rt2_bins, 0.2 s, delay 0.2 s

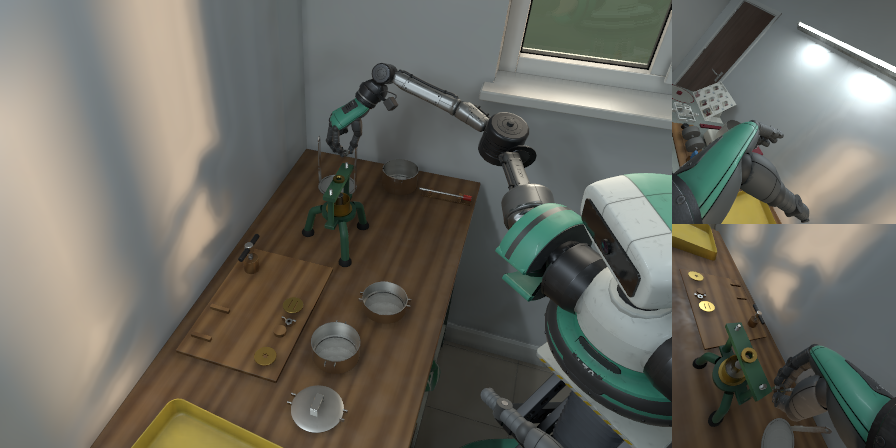R 167 -782 249, -1 -1 -100, 97 -26 -1, 9, tips 15 34 124, 24 56 125, 6 59 126, -10 43 56, -22 42 51. L 569 103 539, 29 -96 -4, -95 -28 -15, 96, tips 15 12 123, 21 -106 124, 4 -106 125, -13 -107 122, -28 -104 102. Base. Camera 833 303 1068, -39 -66 -64, -86 51 0

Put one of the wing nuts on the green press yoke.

0 130 135 127 128 128 128 255 128 128 128 128 128 128 128 128 128 128 128 128 128 128 128 128 128 128 128 128 128 0 128 128 128 128 128 128 128 128 128 128 128 128 128 128 128 128 128 128
